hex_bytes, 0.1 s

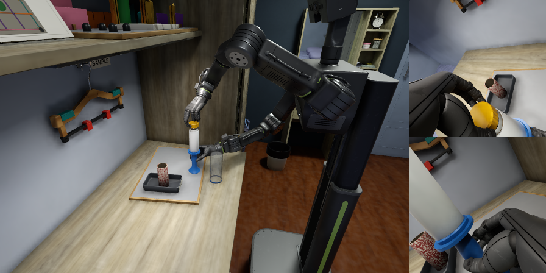R -43 557 882, -60 26 -76, -78 0 62, 18, tips 12 21 105, 19 52 105, 4 53 105, -9 36 47, -18 35 43. L -48 381 875, 0 100 0, 71 0 71, 34, tips 13 -12 105, 20 -57 106, 6 -59 105, -8 -35 47, -18 -35 43. Base. Camera 634, 0 45 89, 100 -1 0

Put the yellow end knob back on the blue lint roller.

800800800800800800F5F8008008008008008008008008008008008008008008007FF80480E7FE7FC751C21800800800800800800800800800800800800800800800800800800
